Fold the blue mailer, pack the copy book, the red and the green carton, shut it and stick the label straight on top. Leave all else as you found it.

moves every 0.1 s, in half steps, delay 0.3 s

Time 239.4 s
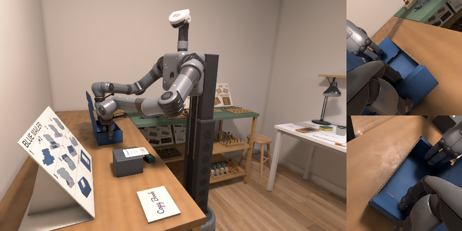C515 R389594555479590538542543420018t517527623i525560623m506562623r486543557e433546627 L413602510497600500534501406007t519463623i525439624m506441622r486457555e497539445

Rm500497499
Ri500497499
Rt504525490m500498500
hold
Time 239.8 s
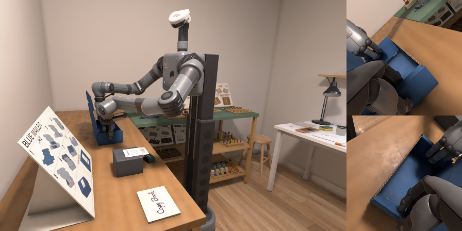C515 R388594555478589540541546421008t516531623i524554622m506556621r486543557e432546627 L413602509497600500535501406007t519463623i525439624m506441622r486457555e497539445

hold
R502504486
hold
hold
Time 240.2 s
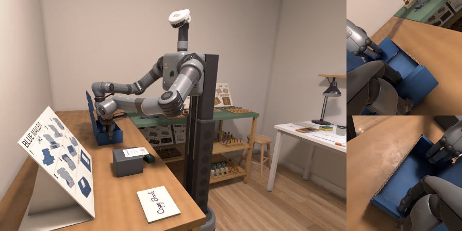C515 R388594556478589540541546421007t516532623i524554622m506556622r486543556e432546627 L413602509497600500535501406007t519463623i525439624m506441622r486457555e497539445

R500506486t503521492i500499500m500499500
R500512486t503519493i500500501m500501500
R502514486t503517494i500501501m500501501
R502514486t502516494m500502501
R502516488t502516495i500501500m500499500 L505538495
R501516490t502516495i500502500m500499499
